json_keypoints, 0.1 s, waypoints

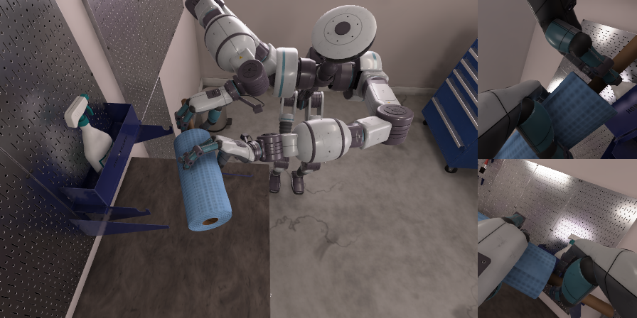R 657 -528 399, 21 -44 -87, 29 -82 49, 22, tips 21 36 153, 29 79 154, 5 79 154. L 799 -494 397, 56 -76 -33, -11 33 -94, 97, tips 21 6 152, 29 -115 158, 6 -107 156. Camera 1223 -352 1033, -59 -3 -81, -6 100 1
{"right": {"points": [631.5, -474.3, 503.8, 650.7, -510.2, 388.9, 662.9, -545.0, 409.6], "thumb": [21.1, 36.1, 153.0], "index": [29.4, 78.9, 154.4], "middle": [5.5, 78.7, 154.3]}, "left": {"points": [731.3, -402.9, 436.8, 792.4, -474.4, 342.2, 805.6, -512.7, 451.6], "thumb": [20.8, 6.0, 152.1], "index": [29.4, -115.0, 157.5], "middle": [5.7, -107.1, 155.5]}}

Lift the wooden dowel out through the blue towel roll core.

{"right": {"points": [630.5, -472.9, 503.9, 649.5, -510.0, 389.4, 661.5, -544.4, 410.3], "thumb": [21.2, 37.3, 152.7], "index": [29.4, 79.8, 154.4], "middle": [5.6, 78.7, 154.0]}, "left": {"points": [730.7, -403.0, 437.8, 792.9, -477.1, 350.5, 804.1, -510.3, 445.5], "thumb": [21.0, -14.1, 154.0], "index": [28.9, -107.2, 158.6], "middle": [5.9, -103.1, 155.1]}}
